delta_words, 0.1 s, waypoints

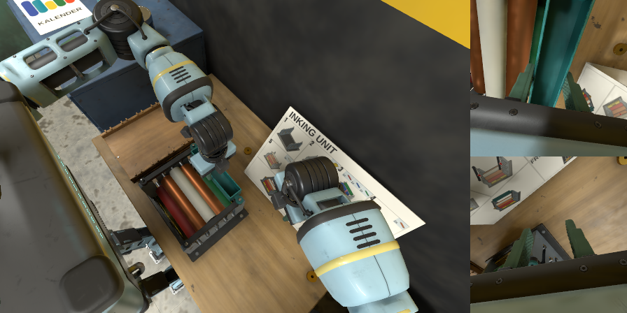R 149 563 137, 1 100 0, 30 0 -95, 50. L -33 597 249, 0 100 0, 77 0 64, 42. Base. Camera 744, 4 89 45, 100 -4 0

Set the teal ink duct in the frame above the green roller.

R left 1 tipaway 0 L up 1 tipright 1 open 13 B500500500
